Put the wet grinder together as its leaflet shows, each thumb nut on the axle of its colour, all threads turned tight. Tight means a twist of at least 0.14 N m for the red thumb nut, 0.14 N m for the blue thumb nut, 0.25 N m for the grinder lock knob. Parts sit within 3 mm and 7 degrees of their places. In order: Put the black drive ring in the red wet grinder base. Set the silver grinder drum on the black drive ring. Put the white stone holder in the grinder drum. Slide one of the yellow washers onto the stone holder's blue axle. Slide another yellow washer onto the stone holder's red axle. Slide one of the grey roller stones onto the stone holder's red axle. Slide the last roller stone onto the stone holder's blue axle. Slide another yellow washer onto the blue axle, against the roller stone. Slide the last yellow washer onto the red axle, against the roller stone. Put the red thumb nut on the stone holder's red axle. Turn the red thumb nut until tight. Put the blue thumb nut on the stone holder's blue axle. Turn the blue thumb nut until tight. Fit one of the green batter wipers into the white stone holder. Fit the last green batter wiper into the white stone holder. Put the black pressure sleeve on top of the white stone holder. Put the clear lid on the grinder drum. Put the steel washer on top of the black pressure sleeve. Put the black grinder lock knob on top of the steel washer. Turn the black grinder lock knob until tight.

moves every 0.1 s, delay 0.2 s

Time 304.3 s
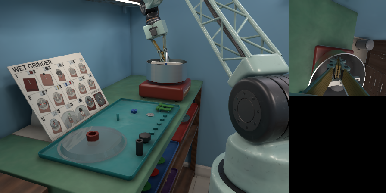C518 R536557594531594488588467466000e539445494

R506505498
R496508501
R491507502
R488509503
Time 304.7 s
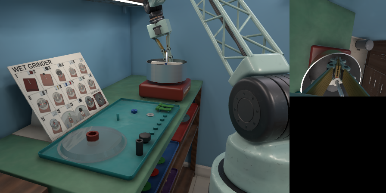C518 R541556592530595489588468466000e542442492

R488508504
R491503503
R494499502
R498496501
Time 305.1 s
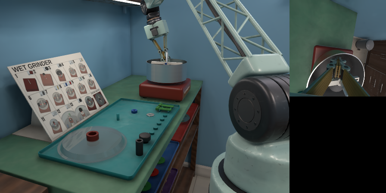C518 R536557593531594488588467466000e540445494

hold
hold
hold
R510496496
R518494493
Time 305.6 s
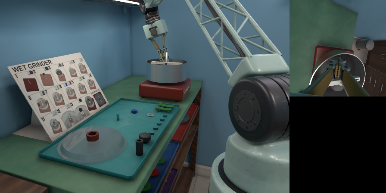C518 R536557594531594488588467466000e539445494

R516497494
R505505498
R496509502
R491507502
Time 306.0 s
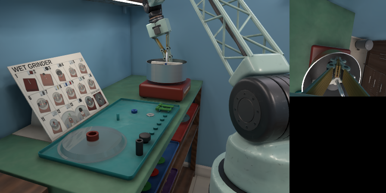C518 R541555592530595489588468466000e542441492

R488508503
R489507503
R492503503
R496498502
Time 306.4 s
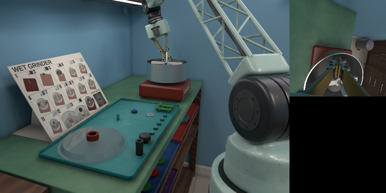C518 R538557593530595488588467466000e540444493

R507493498
R516492494
R515498494
R506505498
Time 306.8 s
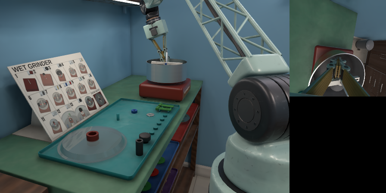C518 R537556593531594488588467466000e540444493

R496508502
R491507502
R488509504
R488508504
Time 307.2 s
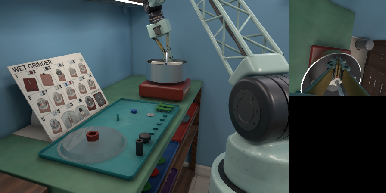C518 R541556592530595488588468466000e542442492

R491503503
R497498501
R508493497
R516492495
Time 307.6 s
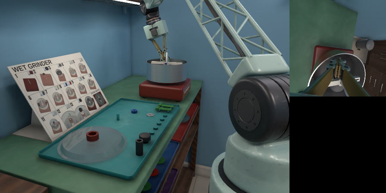C518 R536557594531594488588467466000e539445494

R515497495
R506505498
R496508501
R491507502
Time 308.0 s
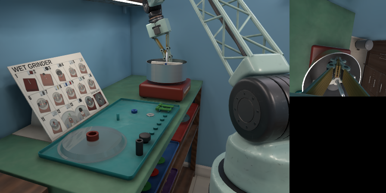C518 R541555592530595488588467466000e542442492

R488509503
R488508504
R491503503
R496498501
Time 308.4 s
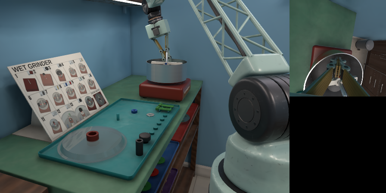C518 R538557593530595488588467466000e540444493

R508493497
R516492494
R515498495
R506505498
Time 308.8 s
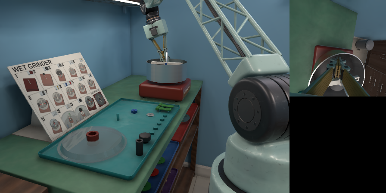C518 R537556593531594488588467466000e540444493

R496508502
R491507502
R487509504
R488508503
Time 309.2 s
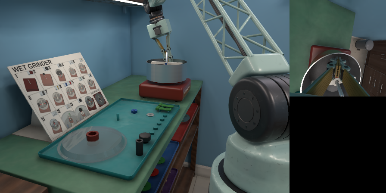C518 R541556592530595488588468466000e542442492

R491503503
R497498501
R508494497
R516492494
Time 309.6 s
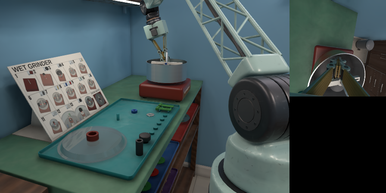C518 R536557593531594488588467466000e539445494

R515497495
R506505498
R496509502
R491507502
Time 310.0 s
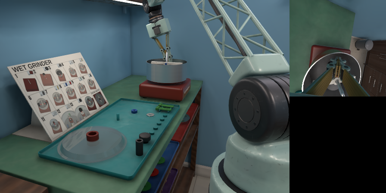C518 R541555592530595489588468466000e542441492

R488509503
R488508503
R491504503
R496498502
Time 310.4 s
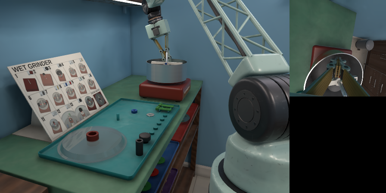C518 R538556593530595488588467466000e540444493

R508493498
R516492494
R515498494
R506505498
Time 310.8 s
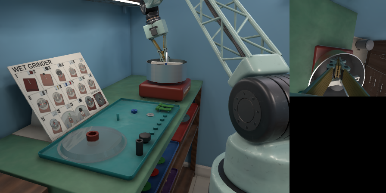C518 R537556593531594488588467466000e540444493

R496508502
R491507503
R488509504
R488509504
